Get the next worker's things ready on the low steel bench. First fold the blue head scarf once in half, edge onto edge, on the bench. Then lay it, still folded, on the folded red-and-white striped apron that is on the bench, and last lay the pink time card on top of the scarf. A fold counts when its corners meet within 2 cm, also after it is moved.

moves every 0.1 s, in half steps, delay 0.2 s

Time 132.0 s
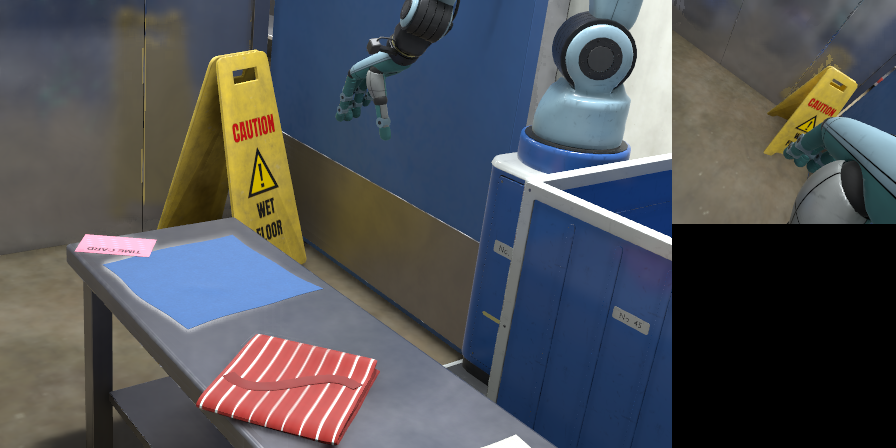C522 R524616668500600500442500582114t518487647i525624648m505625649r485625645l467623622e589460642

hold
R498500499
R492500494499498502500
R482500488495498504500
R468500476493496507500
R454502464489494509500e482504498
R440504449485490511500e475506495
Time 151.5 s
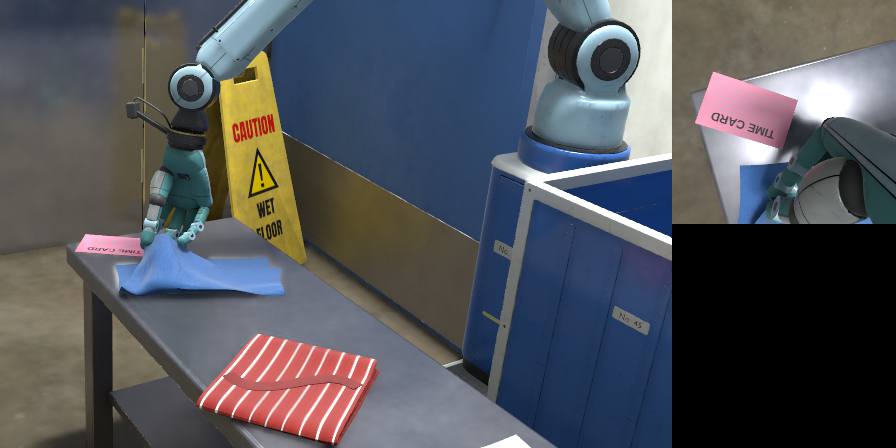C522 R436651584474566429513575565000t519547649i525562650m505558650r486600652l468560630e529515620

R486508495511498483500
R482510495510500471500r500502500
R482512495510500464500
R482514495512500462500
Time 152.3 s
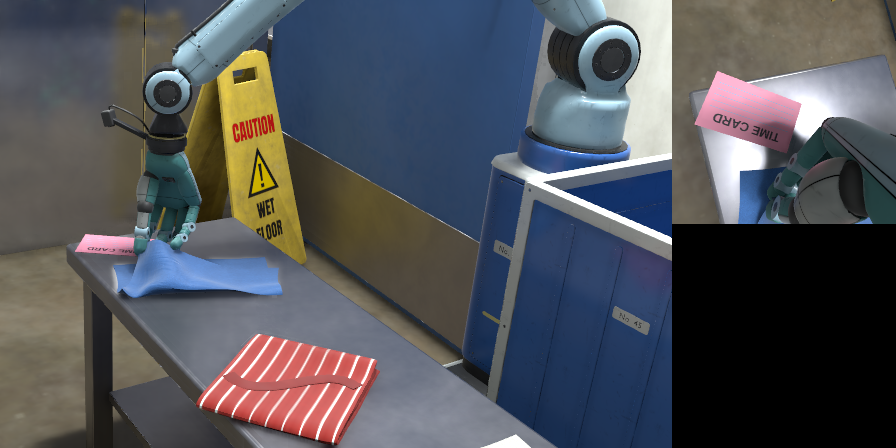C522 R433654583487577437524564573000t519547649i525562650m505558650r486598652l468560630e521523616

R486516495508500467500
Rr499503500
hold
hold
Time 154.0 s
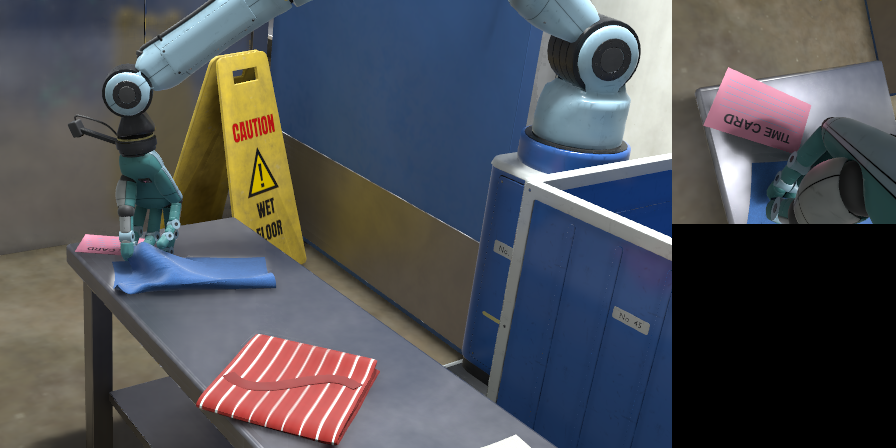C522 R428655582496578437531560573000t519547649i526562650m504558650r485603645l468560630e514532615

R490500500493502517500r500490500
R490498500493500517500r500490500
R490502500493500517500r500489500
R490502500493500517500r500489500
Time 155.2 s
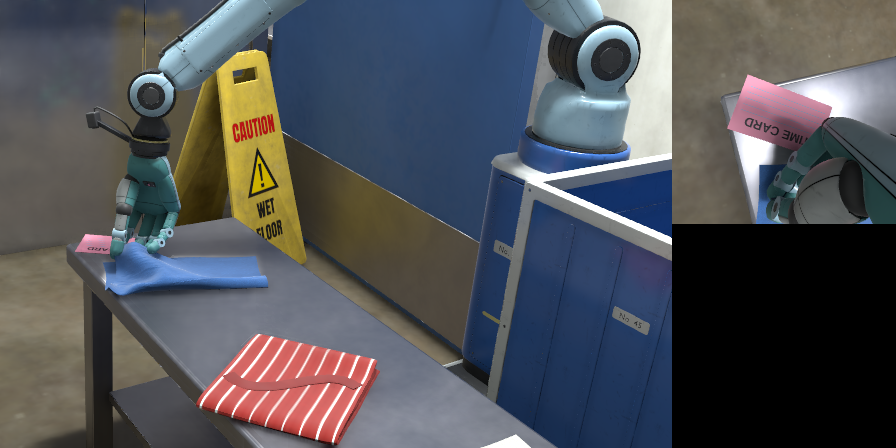C522 R424655582481570431518572567000t519547649i526562650m504558650r485561645l468560630e518527618

hold
R493502503499492502500
R487506505497484501500
R481508506496478502500
R478508507496476502500
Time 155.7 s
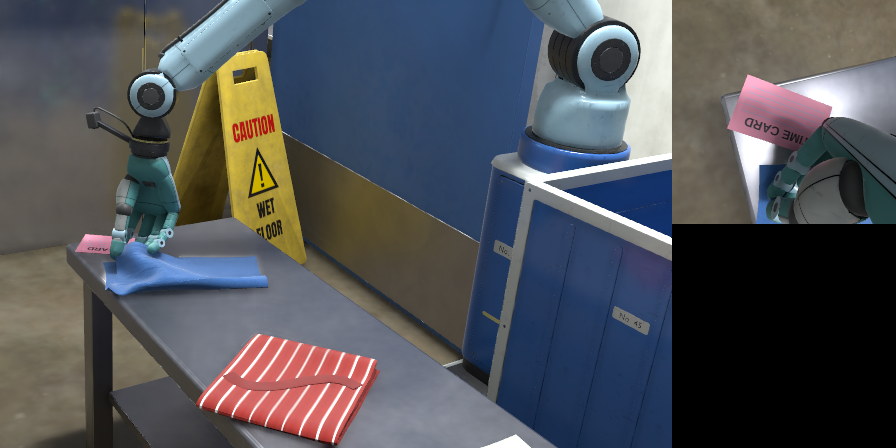C522 R424655582482570430517572567000t519547649i526562650m504558650r485558645l468560630e518528618

R479508505496474502500
R481510506496476499500
R485506504497482501500
hold
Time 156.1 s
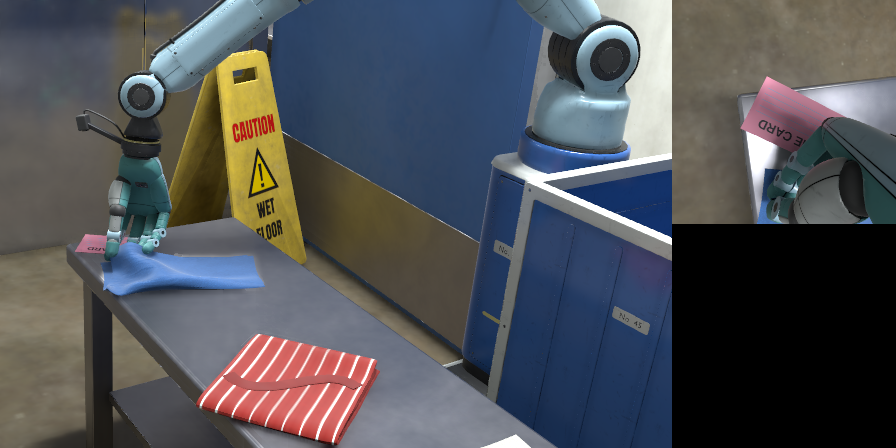C522 R421657583491568427507573568000t518548649i526562650m504558650r485558645l468560630e515533620

hold
hold
hold
R501496498
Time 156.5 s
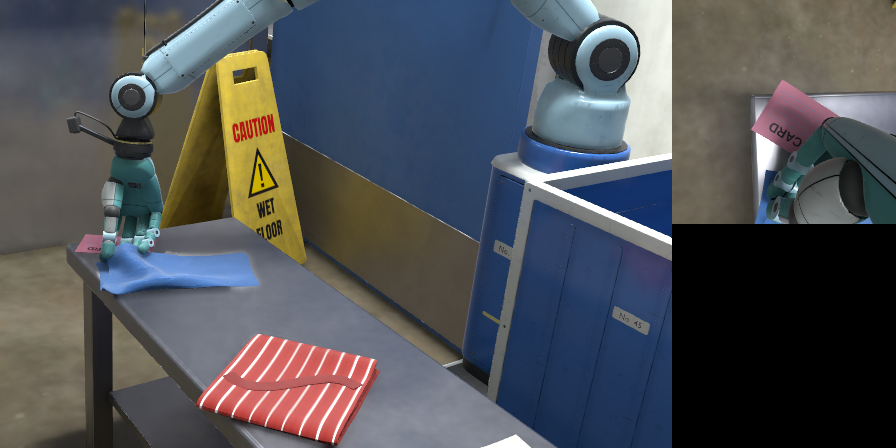C522 R420657583496567426503574567000t518548649i526562650m504558650r485558645l468560630e514534620

R501492496t500500499i499502500m500505500r500507501l498507502
R500490493t499483501i500516502m500521502r499521502l496523503
R497492493t499468500i500530500m500534502r500532501l498533501
R495496497t500468499i500531499m501532499r500529499l502531498
R491498499m501523498r501518498
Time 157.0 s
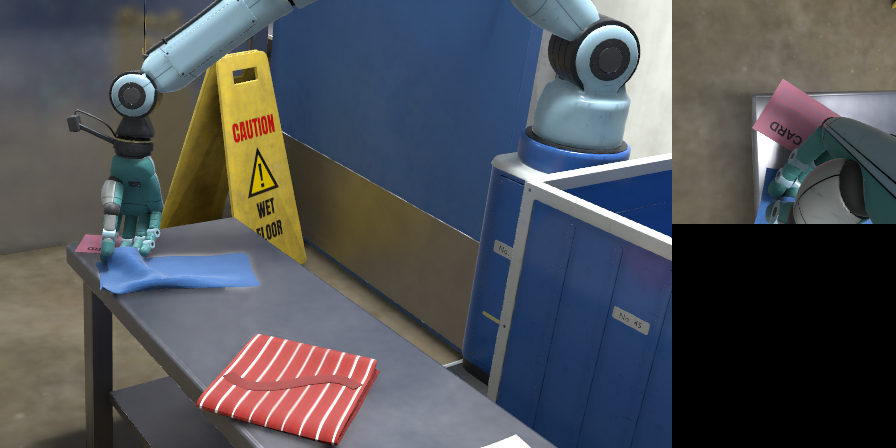C522 R419656582496567426503574567026t518532649i526577651m504575651r484578647l464582633e514534620

R488504504t500492499i499512498m501519498r501511498l502509498
R482506509t500498500i500510499m500520499
R471506514i500510499m500520500
R466506518i500508500m500520501r500501500
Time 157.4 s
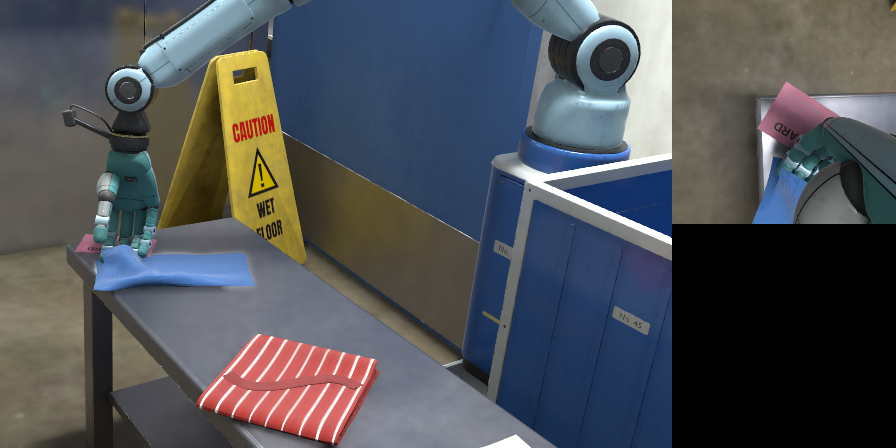C522 R418654582496568427503574568061t518513648i525594649m505589647r485597645l467600630e514534620

R463506518i500506500m501517501
R460500519i500505501m501516502
R459488521i501503501
R460476519499498502500m501512502
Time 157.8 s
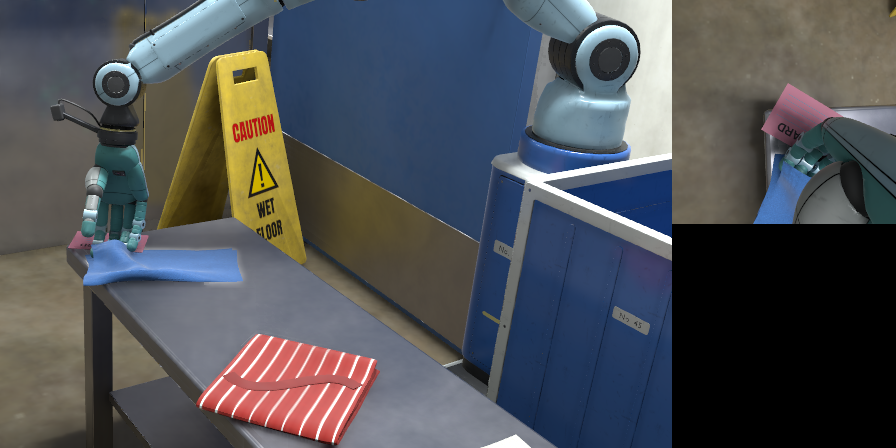C522 R411653585496568427504573568070t518513648i524602649m505600648r485599644l467601630e510538621

R477470513507490505500i501498500m501507501
R496464502518480510500i500496500m500502501
R518462495530470513500i500496500m499491500
R531462490539462514500i500497500m499488500
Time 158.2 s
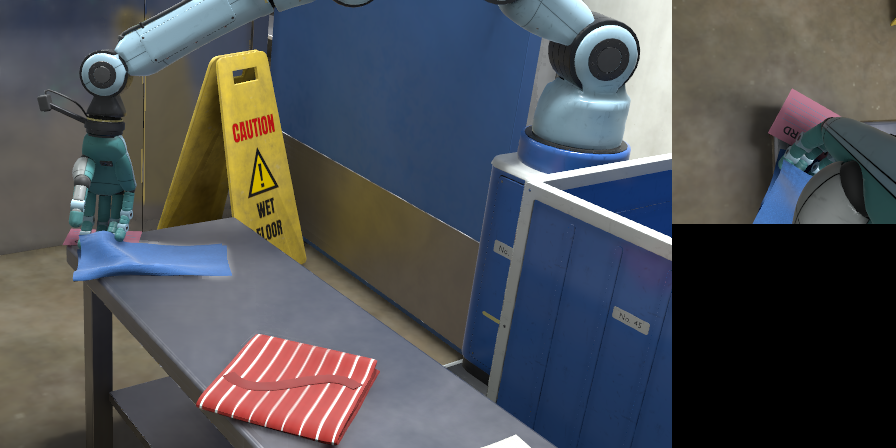C522 R407650587497569428501572569076t518513648i525603649m506611649r485599644l467601630e509540622

R546466486545458516500
R558476482546456517500
R579488477548454518500
R596500476548454518500
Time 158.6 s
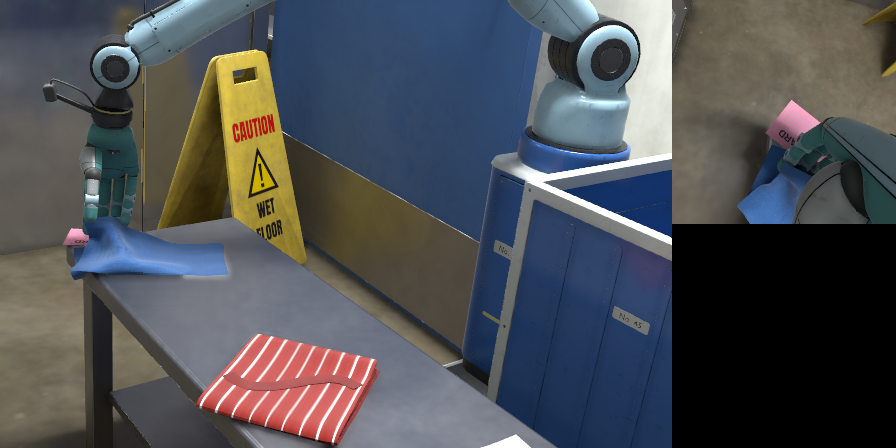C522 R412645587504582444481556581069t518513648i525599649m505600650r485599644l467601630e513531617

R607510474548454518500
R613514473548456518500
R616518473548456518500
R614518471546458517500
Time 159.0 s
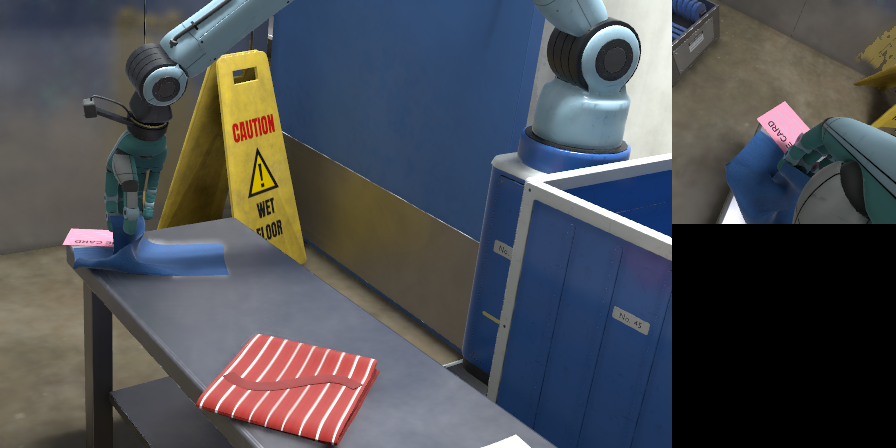C522 R427645584506595468455531584068t518513648i525599649m505599650r485599644l467601630e524520609

R603518476541462514500
R584514480535468512500
R555510487523478509500
hold
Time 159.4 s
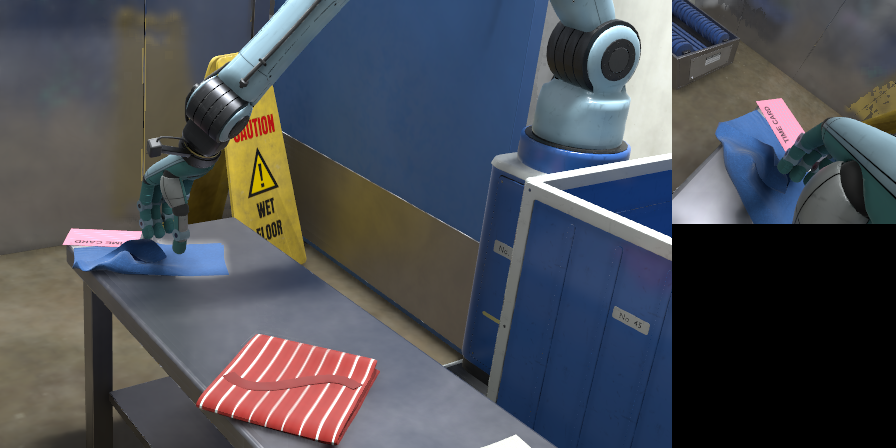C522 R446648582501600495434504575068t518513648i525599649m505599650r485599644l467601630e539514599

hold
hold
hold
hold
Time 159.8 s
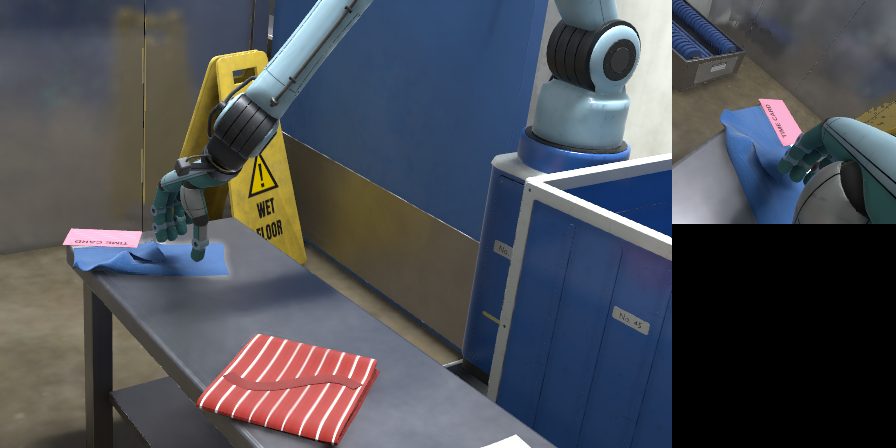C522 R449649581499600501430499571068t518513648i525599649m505599650r485599644l467601630e541514598

R486500524500490500500t500496500i500503500m500503499r500504500l500503500
R470500547500478500500t500493500i500507500m500507499r500507500l501505500
R455502569498468499500t500490500i500510500m500510500r500510500l501506499
R448502576498464499500t500489500i500511500m500510500r500511500l501507498
R447506578498462499500t500489500i500511500m500510500r500511500l499510496
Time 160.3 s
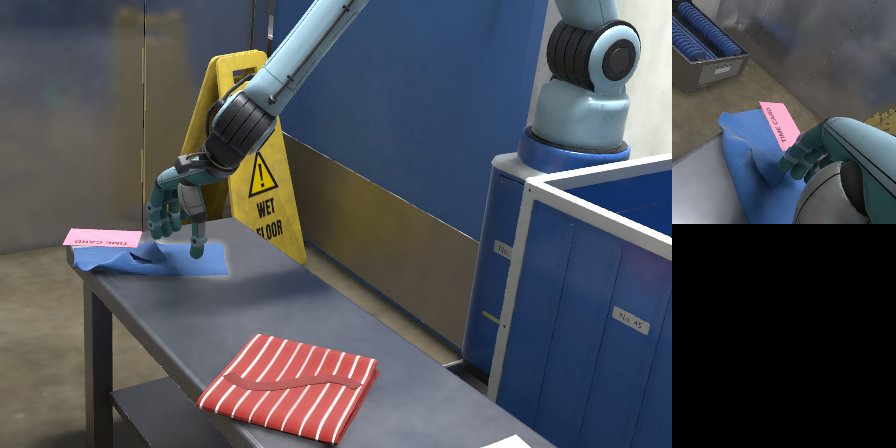C522 R445649586499600500424499565082t518506648i525606649m505606649r485606645l468607630e540514602

R449508574500464500500t500489500i499510500m500510500r500510500l499511495
R462524556500472500500t500490499i499509500m500511500r500510500l499510495
R475538536t500492499i500507499m500509500r500508500l500507496
R489544519500492500500l500503499
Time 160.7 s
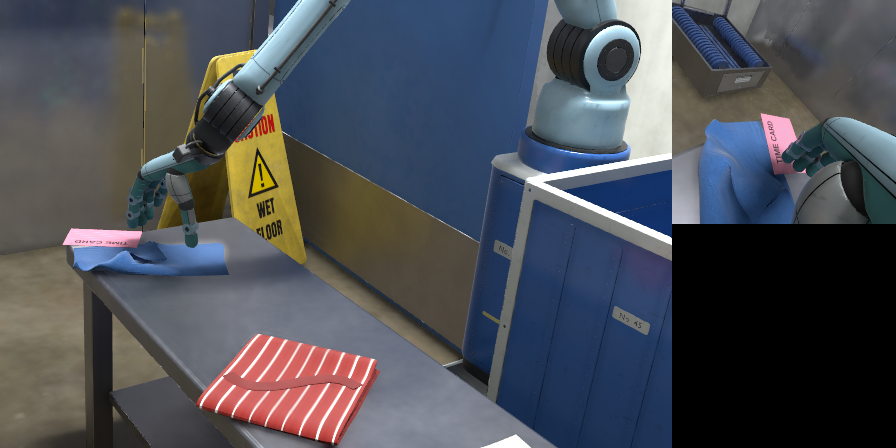C522 R438650597500600500414500550107t518493648i525619649m505618649r485619645l467618625e538514609

R497540508
R498530503
R499524502l500501500
R500522500
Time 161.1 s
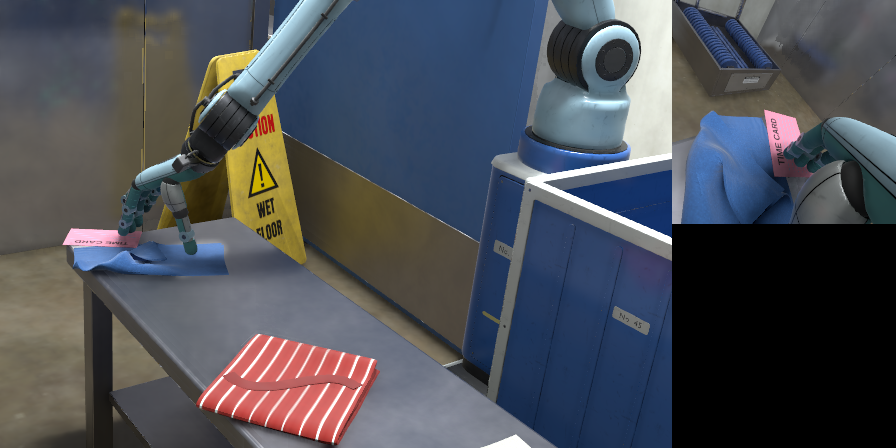C522 R436657600500600500411500546114t518487647i525624648m504625649r485625645l467622623e535519612

R500518500
R500512500
R503508499
R517508500
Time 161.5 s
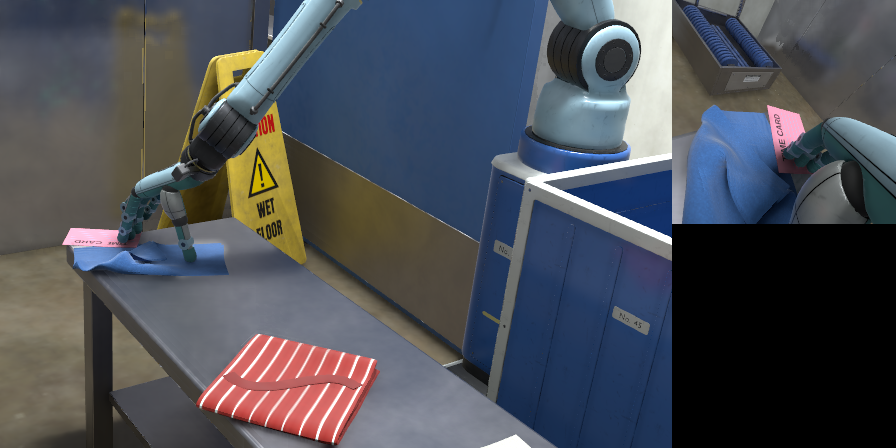C522 R436660600499600500411499546114t518487647i525624648m504625649r485625645l467621623e534522612

R531508497
R546506497
R552506495m500497501
R555506494m500496501
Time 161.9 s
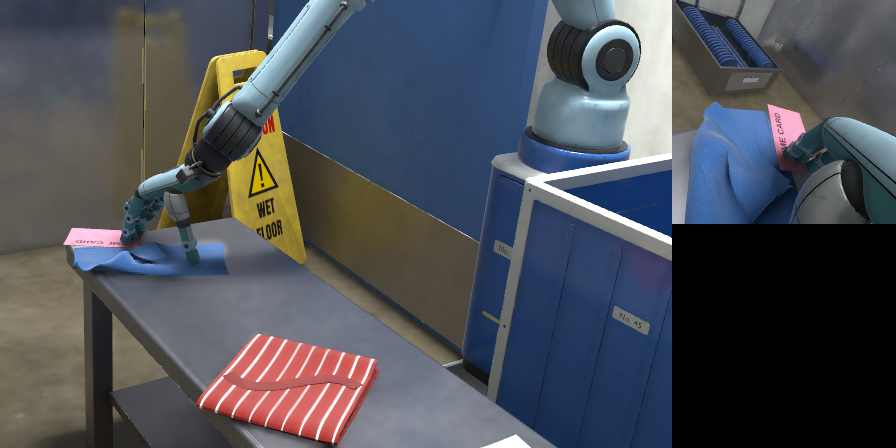C522 R438660600499600500411499546114t518487647i525624648m505628648r485625645l467621623e535522612

R553506493m500495501
R552506495m500494501
R552504495
R554504496m500494502
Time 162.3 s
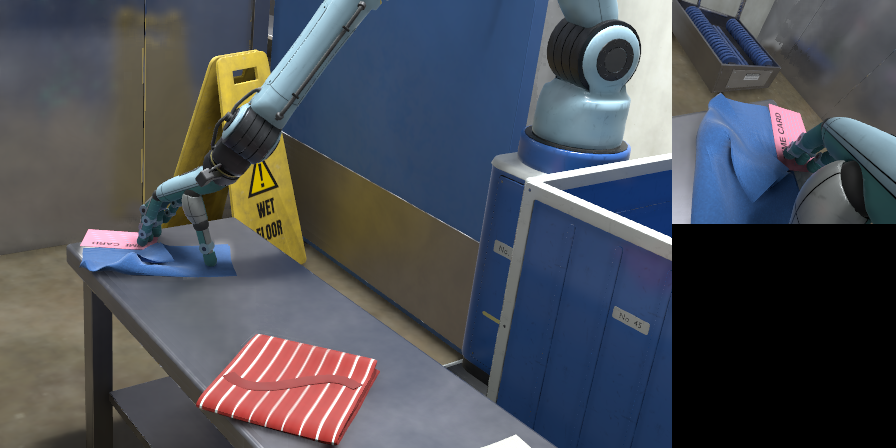C522 R446660599498600500411498546114t518487647i525624648m505627648r485625645l467621623e542519612

R554506496m500494502
R554506496
R552506495
R539506495
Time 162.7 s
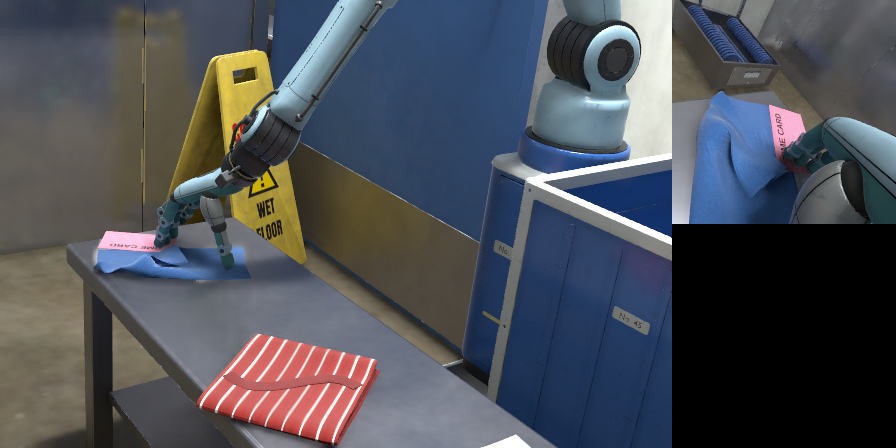C522 R454660598498600500411498546114t518487647i525624648m505625649r485625645l467621623e547517612

hold
hold
Rm499495501
hold
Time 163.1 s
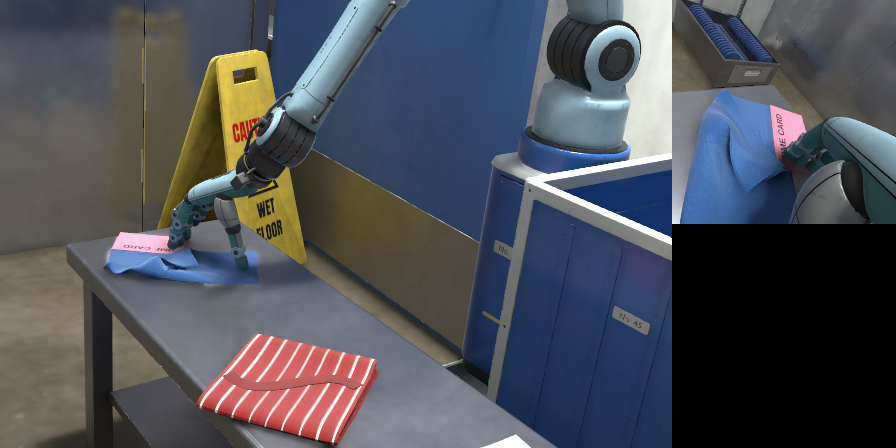C522 R458660597498600500411498546114t518487647i525624648m505625649r485625645l467621623e549516612

hold
R504492501
R504478501499502497500
R506462499498512499500m500496500
R505454496498522499500m500501499
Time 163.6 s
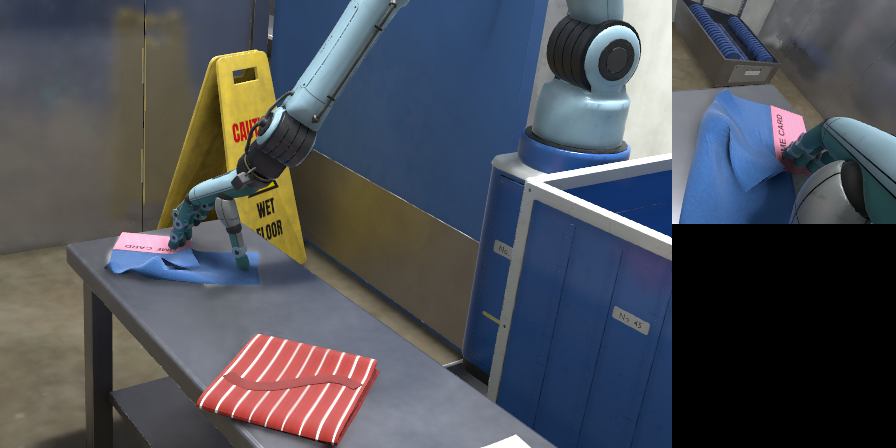C522 R459659598499600500411499546114t518487647i525624648m504622650r485625645l467621623e550516612

R508456496498528499500m500504499
R509464494501528498500
R508476496501522498500
hold
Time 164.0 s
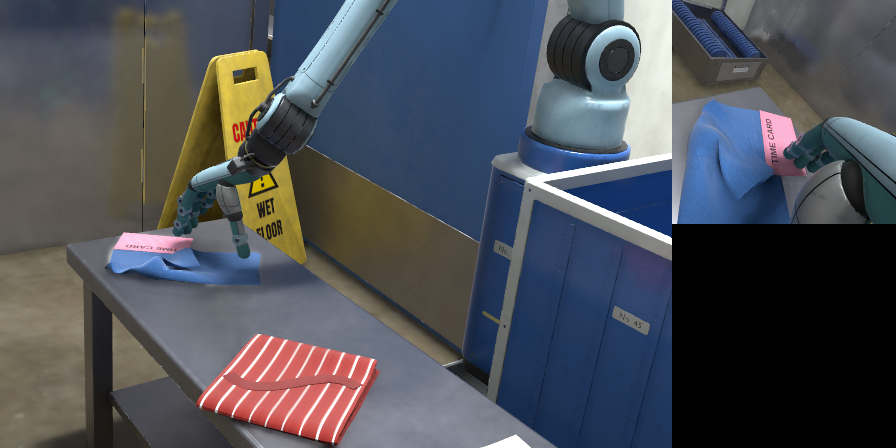C522 R460652597499600500418499557114t518487647i525624648m504623649r485625645l467622623e551510610

hold
R500500500
hold
hold
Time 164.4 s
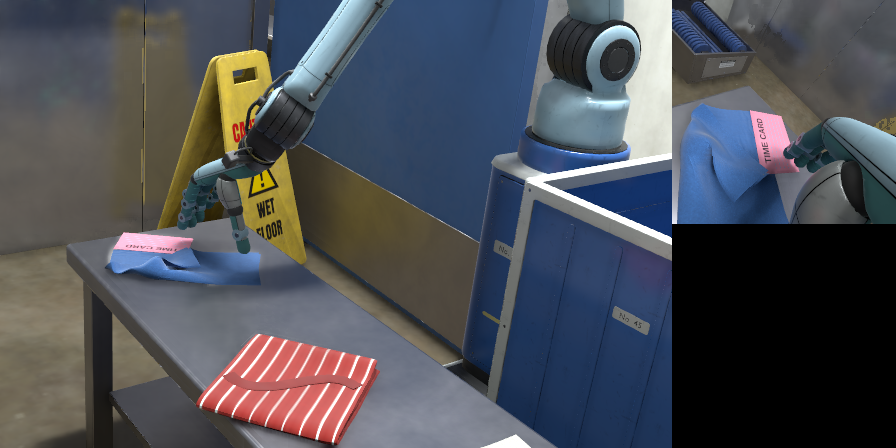C522 R460651597500600500421500561114t518487647i525624648m504624649r485625645l467622623e551509609

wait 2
R504500498500512500500t500505501i500497501m500499500r500499500l500499501
R509500494500524500500t500508501i500493501m500496500r500496500l500496502
R513500492500536500500t500510501i500490501m500492500r500492500l500494503
R514500490500540500500t500510500i500490500m500490500r500490500l500493503
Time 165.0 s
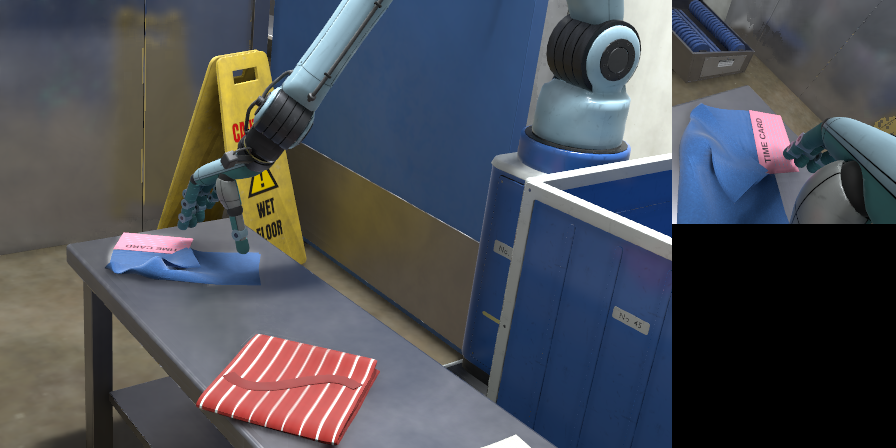C522 R461651597500600500423500563114t518490648i525622649m504623649r485624645l467621624e550509609

R514502490502542501500t500510500i500490500m500490500r500490500l500494503
R516504491502542501500t500511500i500490500m500490500r500490500l500494502
R515502489500544500500t500511500i500490500m500489500r500490500l500493503
R515502489500544500500t500505500i500497500m500489500r500489500l500492502
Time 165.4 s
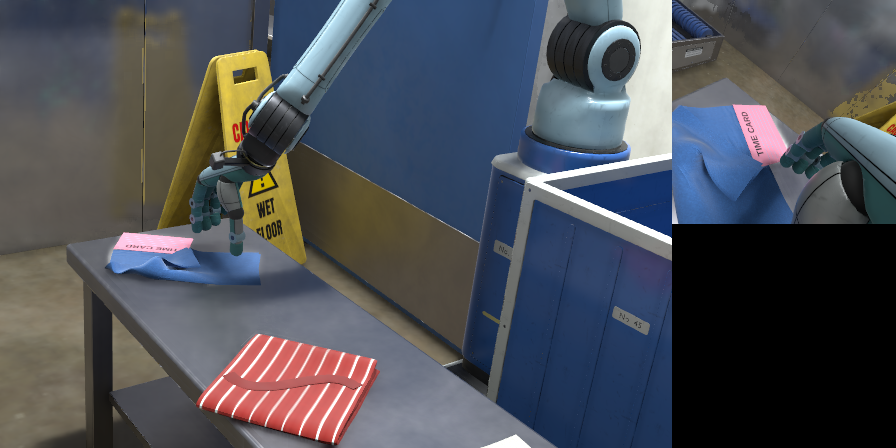C522 R463651595499600500440499580085t518505648i525606650m504610649r485610645l467612628e549512604

R514502490501544498500t500504500i500497500m500495500r500495500l500492501
R514502490501542498500t500499500i500501500m501500500r500496500
R514504490501542498500t500503500i500498500m500501500l500499500
R516508491500540500500t500499500i500499500m500498500
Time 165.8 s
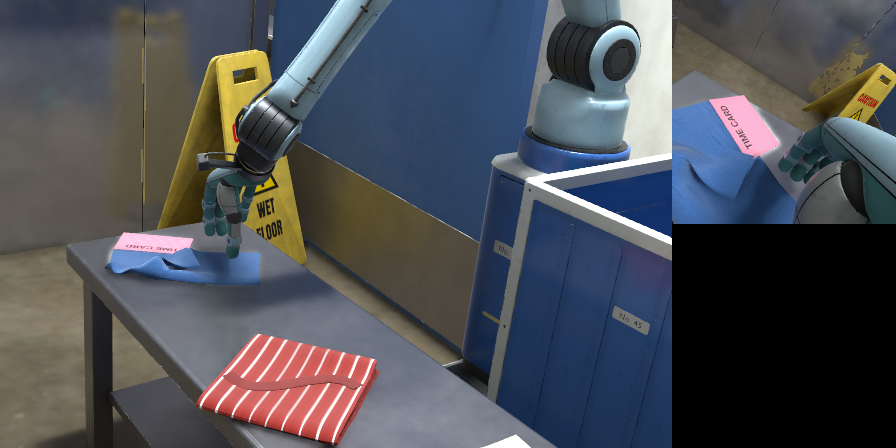C522 R465651594499600501459499591072t518511648i525601650m505601649r485601645l467602630e547513602

R510518492500532500500i500501500m500499500
R508528496500522500500t500503500i500499500m500498500
R504534498t500501500i500499500
R501532498t500501500i500500499
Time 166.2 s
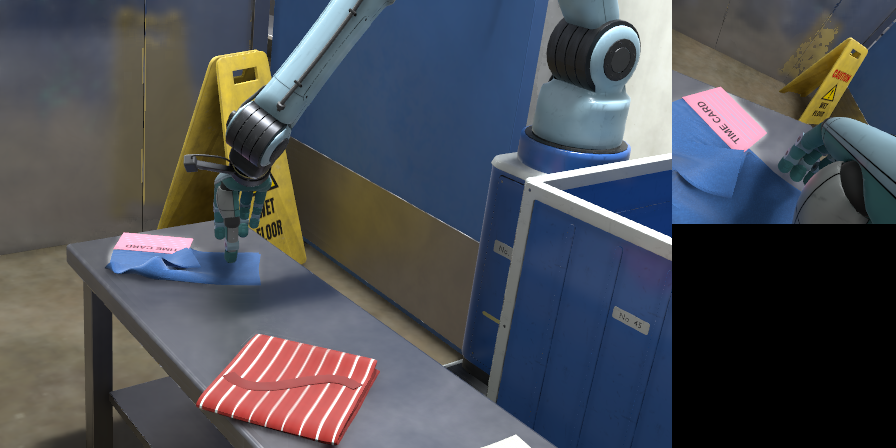C522 R467654592499600501480499598071t518512648i525601650m505600649r485600645l467602630e544518598

R500526500t500503500i500499500m500498500
R500522500t500500499i500498500m500499500
R500518500t500499500i500498500
R503516499500498500500
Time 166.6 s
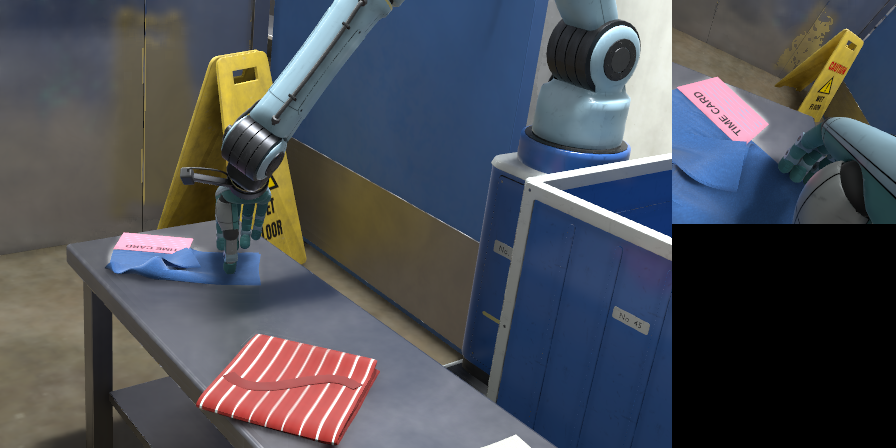C522 R467658592499600501482499598067t518514648i525600649m505598649r485600645l467602630e542521597

R517512500500490500500t500499500
R534506499500482500500
R549504499500476500500m500501500
R555504501500472500500
